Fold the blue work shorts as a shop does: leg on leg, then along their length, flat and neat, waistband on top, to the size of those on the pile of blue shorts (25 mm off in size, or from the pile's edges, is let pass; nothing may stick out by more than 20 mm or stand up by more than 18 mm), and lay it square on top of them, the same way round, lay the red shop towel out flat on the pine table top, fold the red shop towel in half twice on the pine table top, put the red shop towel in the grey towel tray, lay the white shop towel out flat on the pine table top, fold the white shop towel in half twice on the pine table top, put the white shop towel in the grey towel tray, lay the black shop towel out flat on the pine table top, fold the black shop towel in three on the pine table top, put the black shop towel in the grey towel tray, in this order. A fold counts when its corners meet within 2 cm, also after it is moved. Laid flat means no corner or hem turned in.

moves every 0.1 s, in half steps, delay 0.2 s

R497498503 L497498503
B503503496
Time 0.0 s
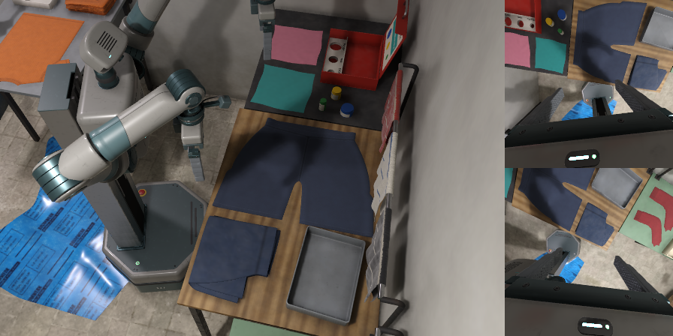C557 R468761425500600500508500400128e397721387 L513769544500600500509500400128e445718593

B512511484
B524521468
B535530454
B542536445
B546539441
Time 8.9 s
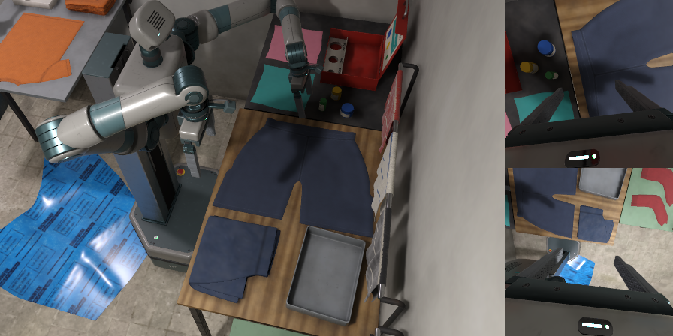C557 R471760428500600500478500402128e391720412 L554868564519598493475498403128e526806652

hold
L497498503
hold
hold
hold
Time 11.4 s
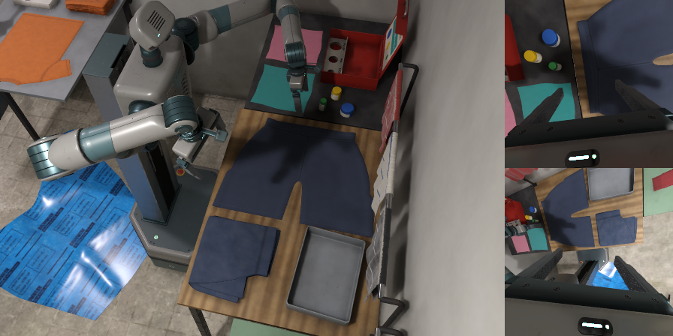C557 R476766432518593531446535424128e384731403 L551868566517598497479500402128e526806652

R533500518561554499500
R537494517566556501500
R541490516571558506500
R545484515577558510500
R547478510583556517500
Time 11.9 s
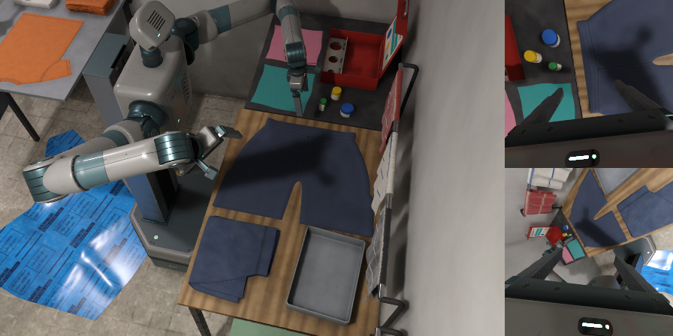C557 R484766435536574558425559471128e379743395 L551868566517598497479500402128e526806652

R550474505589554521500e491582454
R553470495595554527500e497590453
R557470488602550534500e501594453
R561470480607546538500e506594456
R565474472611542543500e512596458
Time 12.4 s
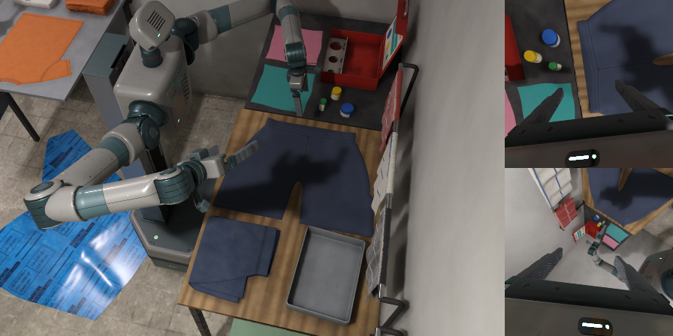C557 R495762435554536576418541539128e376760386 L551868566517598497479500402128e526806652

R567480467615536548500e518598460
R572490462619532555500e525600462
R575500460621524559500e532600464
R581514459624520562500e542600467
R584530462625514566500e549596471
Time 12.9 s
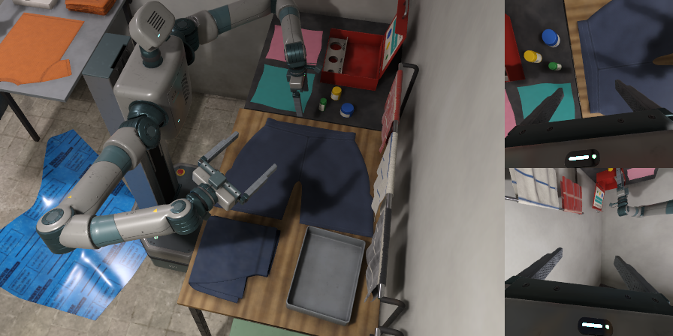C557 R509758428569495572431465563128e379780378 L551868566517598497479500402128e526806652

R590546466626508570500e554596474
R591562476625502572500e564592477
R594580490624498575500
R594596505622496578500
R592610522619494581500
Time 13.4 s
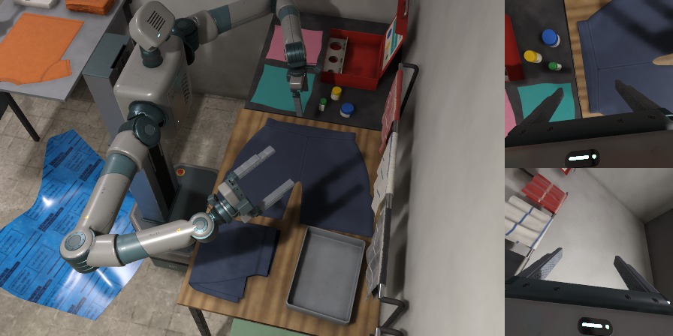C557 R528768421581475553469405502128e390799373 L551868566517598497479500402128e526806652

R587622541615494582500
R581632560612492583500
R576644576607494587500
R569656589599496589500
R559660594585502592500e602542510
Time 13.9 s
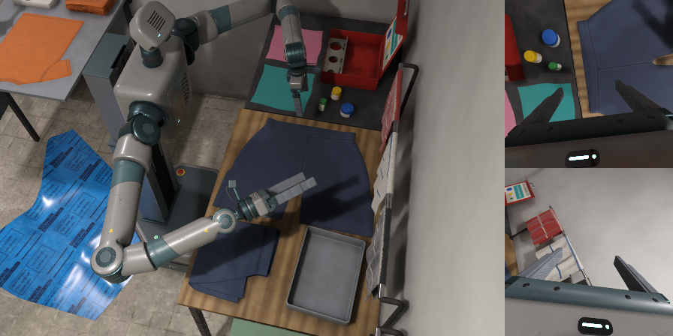C557 R547794428591488541523434428128e407814372 L551868566517598497479500402128e526806652

R547658590569508589500e601532513
R536648577553514584500e597518514
R523640564536516579500e594508515
R511630553526518573500e587500515
R499620547517520570500e588494519
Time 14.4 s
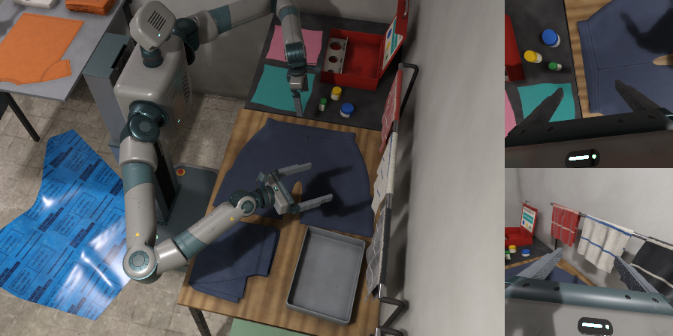C557 R558826445590524537539499408128e427821374 L551868566517598497479500402128e526806652

R488612542511520566500e585488521
R478602537505522561500e581486522
R472594530500522559500e576486521
R463582523497522554500e573484524
R459572518494520551500e569480524
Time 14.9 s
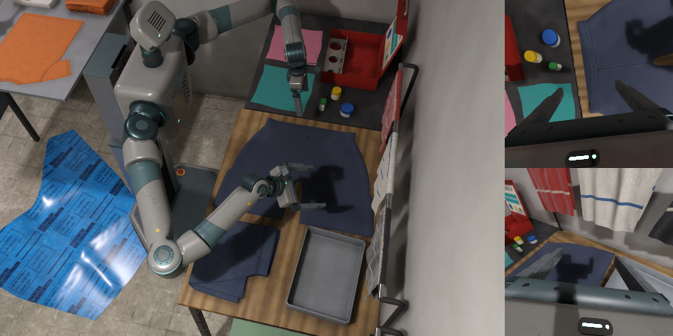C557 R555851454573563528517522404128e443819378 L551868566517598497479500402128e526806652

R457562510492520545500e563474524
R455552504488520542500e561474524
R455544498487520538500e554474522
R456534495485518532500e552474525
R460528492484518528500e544474519
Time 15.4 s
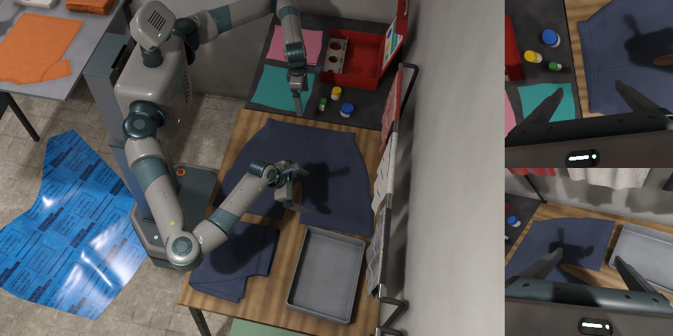C557 R548863456555582515498519402128e455814382 L551868566517598497479500402128e526806652

R461522490483516527500
R465516489484514522500
R468510487487514519500
R473506488488512515500e526484515
R478504490491510511500e521484512
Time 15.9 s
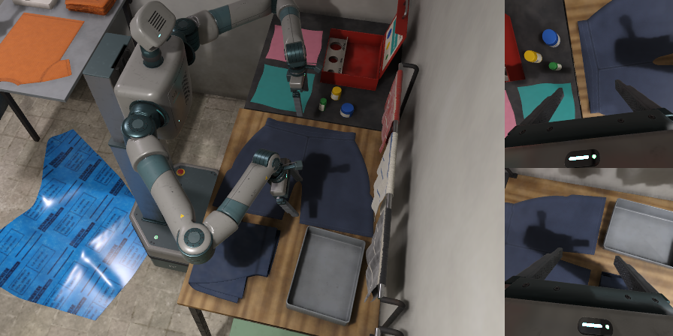C557 R540868453540592500484507401128e462810386 L551868566517598497479500402128e526806652

R483502493492506509500
R487500494494504506500
hold
hold
hold
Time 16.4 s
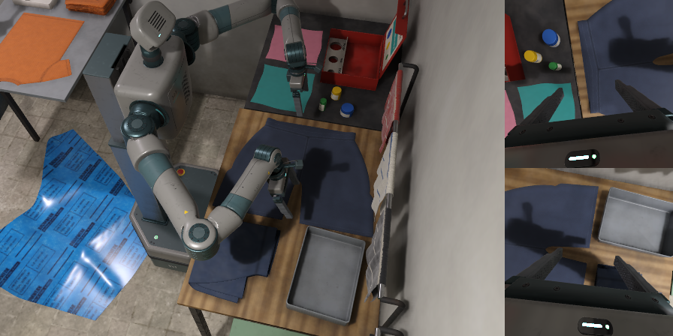C557 R537868452534594493479500402128e465808387 L551868566517598497479500402128e526806652

hold
hold
R496498501
hold
hold
R496496501
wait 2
R498498501
R500500500500500500495 L498500501500500500495
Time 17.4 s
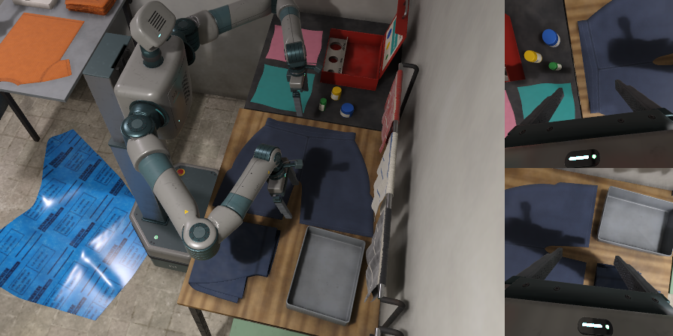C557 R537868452534594493479500402128e465807387 L551868566517598497479500402128e526806652

R510504499 L508504499
R527512498500500500491 L520510496500500500491
R547520495499500498500 L535520493
R566528491499500496492 L549528490499500498492
R578534489498500494500 L558534489
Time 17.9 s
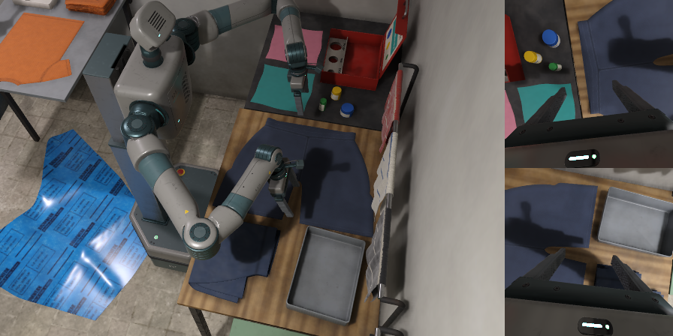C557 R539869452534594493479500402114e467808388 L553869566517599497479500402114e526807651

R583536490498500494491e536516526 L559536489499500498491
R582536488498500494500 L561536488
R583534490498500494491 L561536486499500498491e515514470
R582534488500500494500 L561536488499500498500
R583534490500500494491 L561536486499500496491
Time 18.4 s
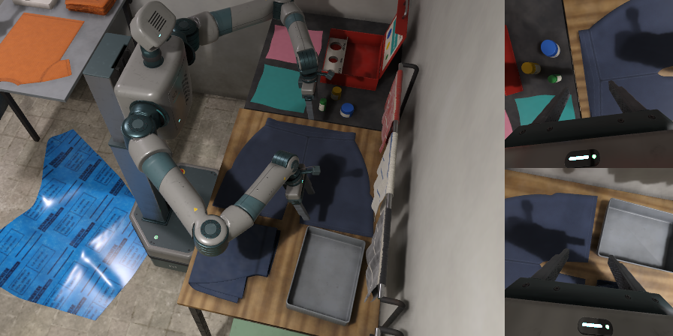C557 R556877449536593492479500402088e474812393 L566876563517598496479500402088e529811647

R582536488500500494500 L561536488
R583536490497500492491 L561534488499500496491
R583534490 L561534488
R583534490497500492492 L561534486499500498492
R585534489 L561534486
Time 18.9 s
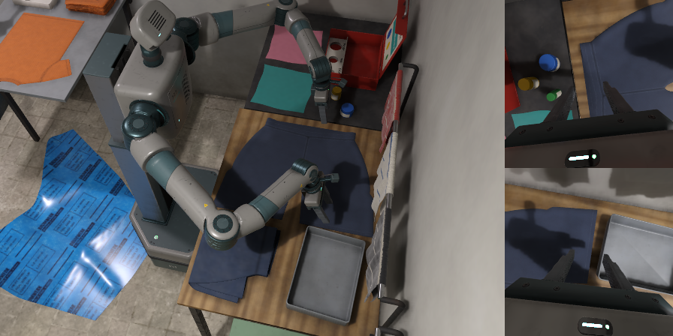C557 R573884447539592492479500402070e481817400 L579884561518598496479500402070e532814641

R584536487498500494491 L561536486499500498491
R582534488498502494500 L561536488
R583534490499502492491e543522555 L561536488499500496491
R583534490e545520561 L561534488e516516453
R583532490499500492496 L559534487499500496496
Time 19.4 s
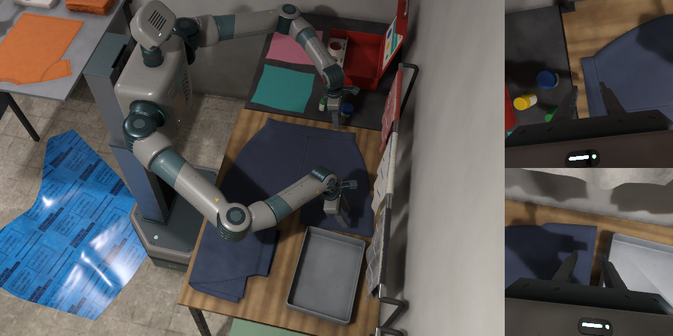C557 R591892444542590490479500402044e489822410 L592892558518598496479500402044e534819632

R571528491 L551528489
R554522493 L539522491
R532512496499500496500 L523512494
R514504498
L502500499
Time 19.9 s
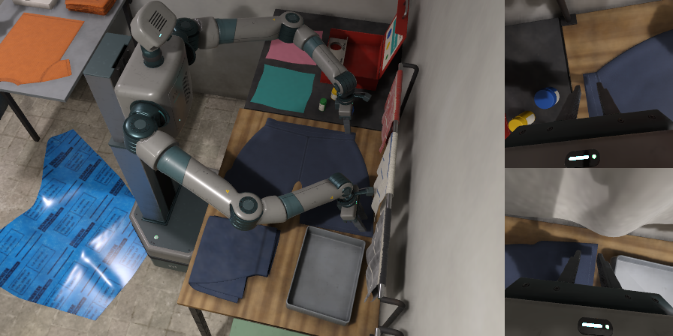C557 R607899442545589490478500402040e497825421 L603899556519598495479499402040e537821625

hold
hold
hold
hold
hold
L497496499
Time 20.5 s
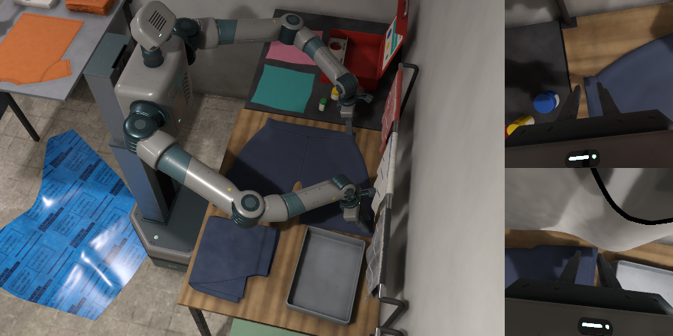C557 R608900442546588490478500402040e497826421 L604900555520598495479499402040e537822624

hold
L497496499
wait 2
R503500501 L499500496
R507502502 L501504491
R511508503 L506510485
R516510503 L511514482
R518512503 L512516479
R518512504 L511516477
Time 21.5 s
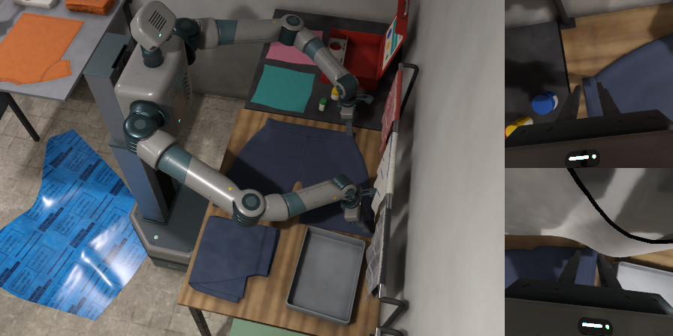C557 R609901442546588490478500402040e498826423 L605901554520598495479499402040e537822622

R518516503 L510518480
R516518503 L510520484
R513522500 L507524489
R508524499 L504526494
R504522499 L502522499
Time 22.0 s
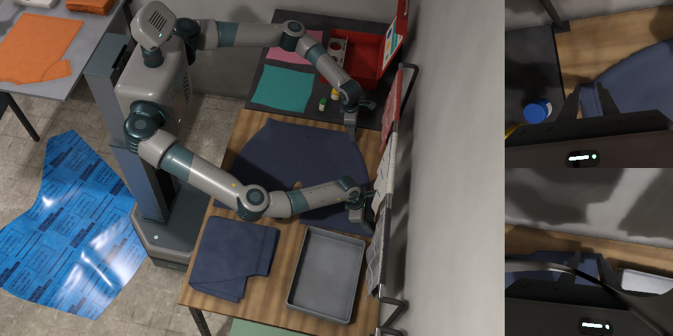C557 R613904443546589490478500402040e501829429 L607905550520598495479499402040e538825616

R502516499 L500516500
R500508500
hold
hold
hold
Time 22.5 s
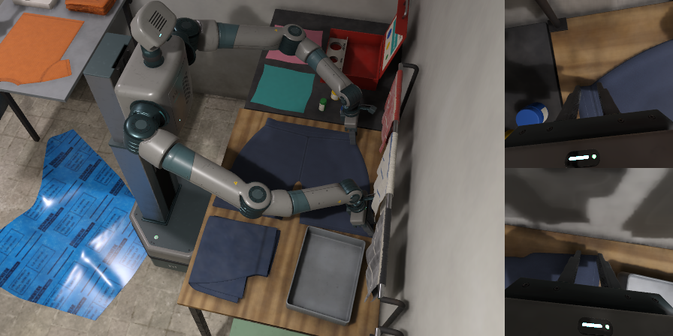C557 R615908443546588490478500402040e502831432 L608909549520598495479499402040e538827615

R497500503500500500492 L497500497500500500492
R497500505500500500490 L496500495500500500490
R498500507 L496500493
R498500507500500500492 L496500493500500500492
R499500509 L496500493
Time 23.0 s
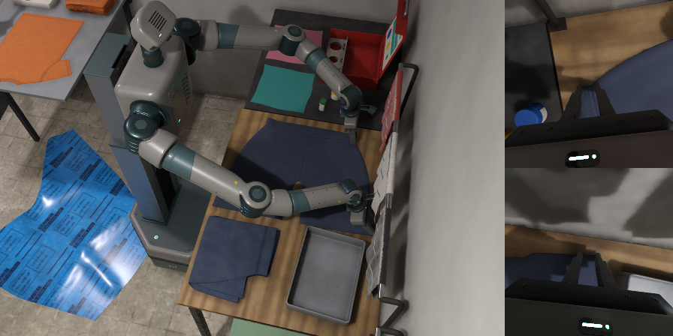C557 R615909443546588490478500402030e502831432 L608909549520598495479500402030e538827614

R499500509500500500497 L497500492500500500497
R499500509 L497500492
R498500507500500500493 L497500492500500500493
R498500507 L496498493
R498500507500500500497 L496498493500500500497
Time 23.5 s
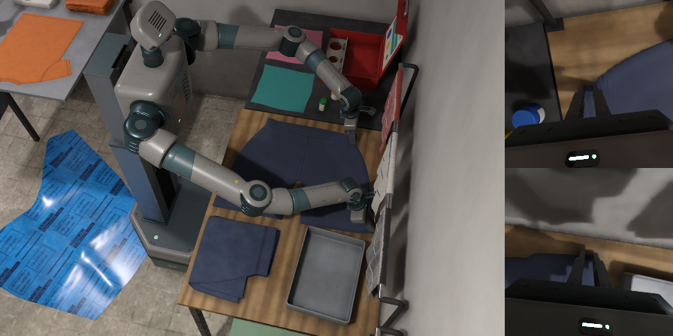C557 R615908445546588490478500402013e502831434 L608909547520598495479500402012e538827613

R499500509 L496498493
R499500509500500500496 L496500493499500498497
R499500509 L497500492
R498500507 L498500494500500500505
hold
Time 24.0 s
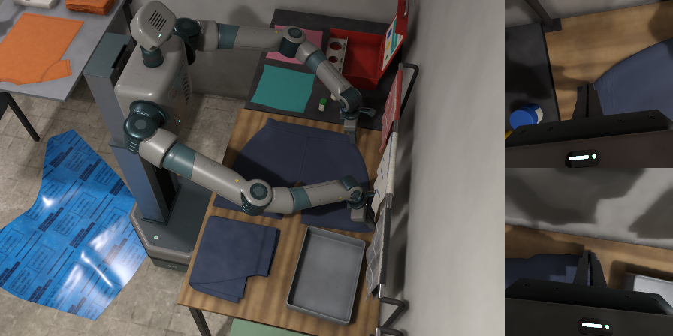C557 R616908446546588489478499402006e503831434 L607909546520598495479500402002e538828612

hold
R497500503502500499509
R497500503502500499490 L497498499499500498495
hold
hold
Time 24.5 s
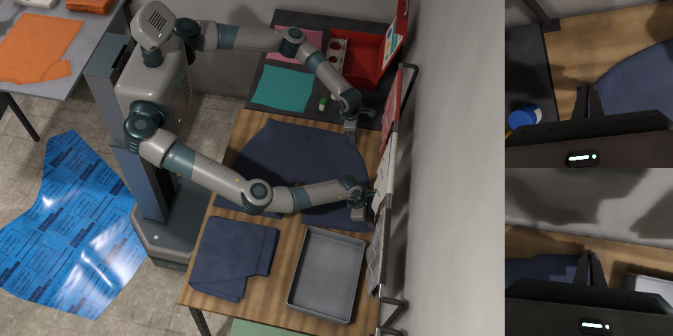C557 R616908446546588490478500402003e503831434 L607909545520598495479500402000e538827612

hold
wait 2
L498488501500500500510
L499478503500500500530e503486497
L501476508
L501482515500500500521
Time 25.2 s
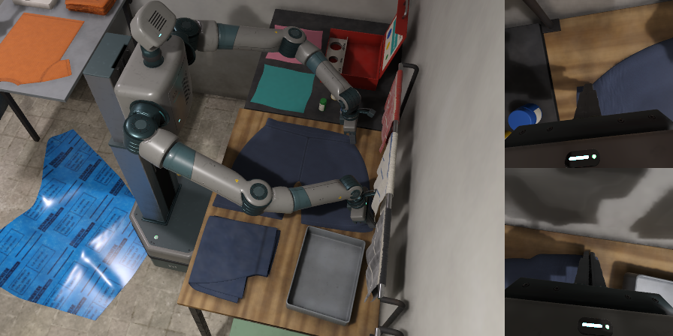C557 R616908446546588490478500402003e503831434 L607909545520598495479500402022e538827612

L501490521
L501494523500500500519
L502498518
L500500513
hold
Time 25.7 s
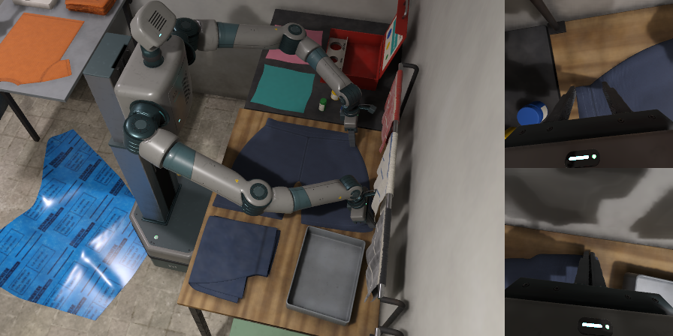C557 R616908446546588490478500402003e503831434 L608906549520598495479500402070e538825615

L499500504
hold
hold
hold
L498504501
L498510501
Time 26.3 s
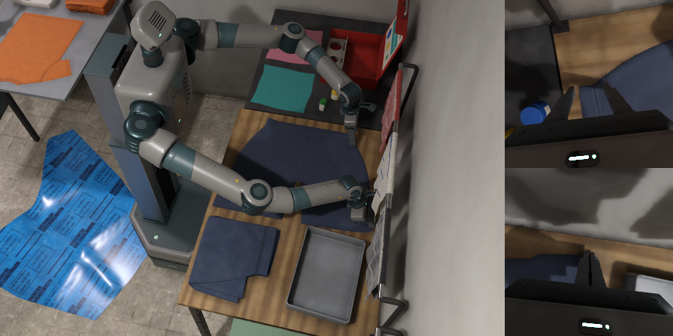C557 R616908446546588490478500402003e503831434 L608906550520598495479500402070e538825616

L497516499
L497518499
hold
hold
hold
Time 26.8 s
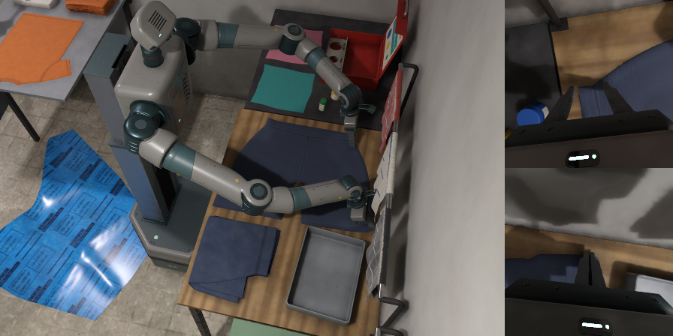C557 R616908446546588490478500402003e503831434 L608909550520598495479500402070e538827615

L497500499500500500494
L496500495500500500487
L496500493
L496500493500500500490
L495500491500500500490
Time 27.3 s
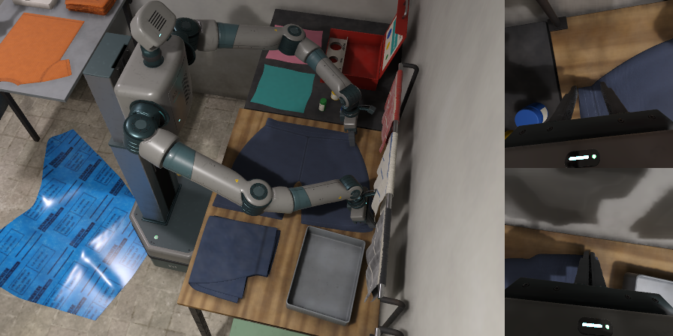C557 R616908446546588490478500402003e503831434 L608909549520598495479500402057e538827615

L496500493500500500496
L497500491
L497500491500500500493
L497502491
L496502493500500500494
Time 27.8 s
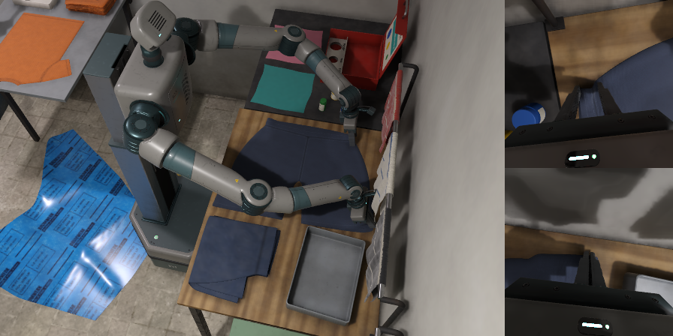C557 R616908446546588490478500402003e503831434 L608910548520598495479499402036e538827614

L496502493
L496502493502500499493
L497502491
L497502492500500500494
L497502491500500500500
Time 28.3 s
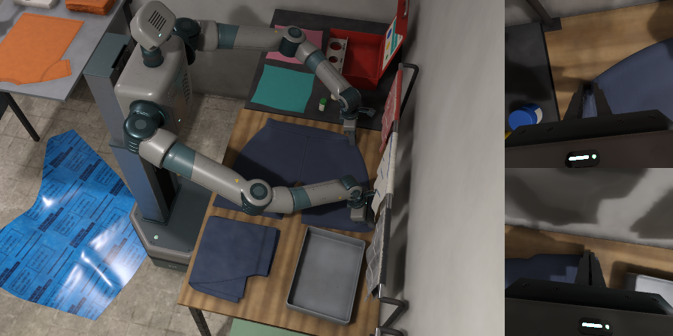C557 R616908446546588490478500402003e503831434 L607910546520598495479500402023e538827613

L496502493500500500494
L495502491
L495502491500500500496
L496502489
L497502491
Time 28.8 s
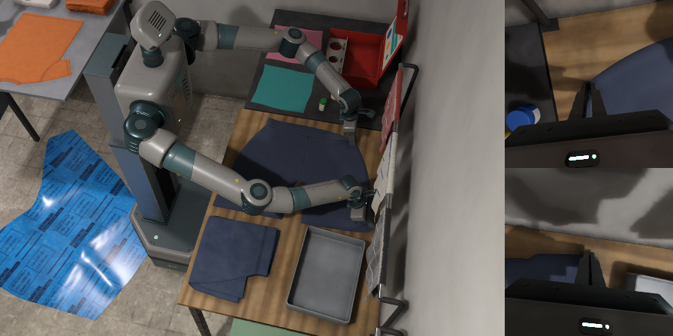C557 R616908446546588490478500402003e503831434 L607909544520598495479499402006e538828611

hold
hold
hold
hold
L497502499
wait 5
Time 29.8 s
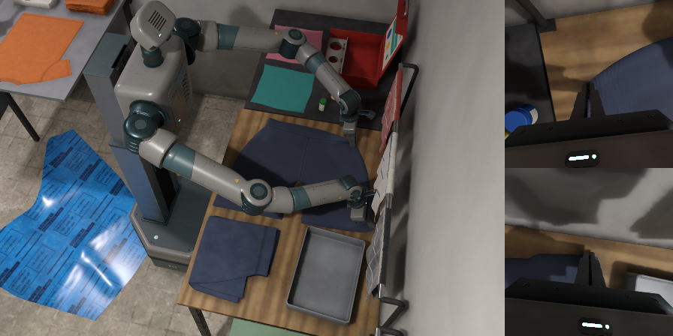C557 R616908446546588490478500402003e503831434 L607909543520598495479499402006e538828610

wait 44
R492488503 L496492499
R486474502 L492482501499500498500
R478452505e495472472 L488468502
R470436504 L482456504499500496500e504476518
R465426507 L480450502499500496500
R462426506 L478450505501500496500
R463428508500500500500 L477452506500500494500
